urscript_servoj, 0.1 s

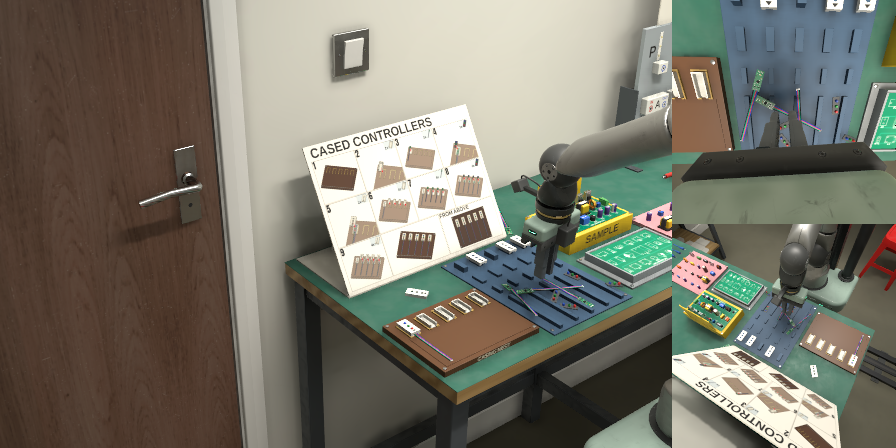R joints 8 -6 15 128 -1 53 1, 382 36 53, 9 -3 -100, 10 -99 4, 13. Torso joints 284. Camera -548 1130 857, 74 -50 -45, -56 -83 -2
servoj([0.1431, -0.1090, 0.2584, 2.2279, -0.0165, 0.9301, 0.0179])
rq_move(226)
set_torso([0.284])

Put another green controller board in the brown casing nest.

servoj([0.1664, -0.1394, 0.2173, 2.2685, -0.0204, 0.9010, -0.0625])
